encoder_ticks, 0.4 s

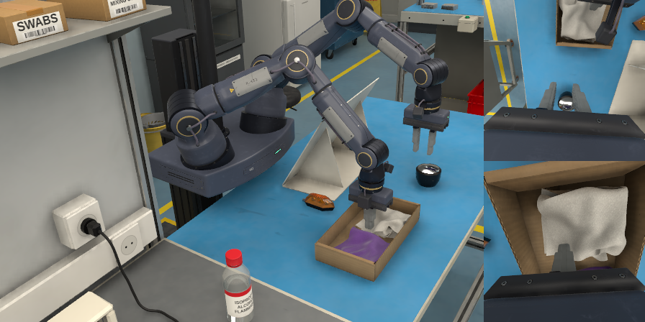R joints -44 84 -48 74 -136 -48 87, 535 -5 19, 0 0 -100, 100 -1 0, 0. L joints -1 52 10 65 -30 69 -71, 604 176 196, 0 0 -100, -100 0 0, 29. Torso joints 588. Base. Camera 1049 -1115 880, -58 67 -47, 78 62 -8
1542,3005,1501,2891,498,1504,3038,0,2040,2642,2156,2788,1708,2830,1245,29,588,0,0,2048

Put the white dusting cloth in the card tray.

1526,3013,1494,2896,511,1499,3087,0,2040,2642,2156,2788,1708,2830,1245,29,588,0,0,2048
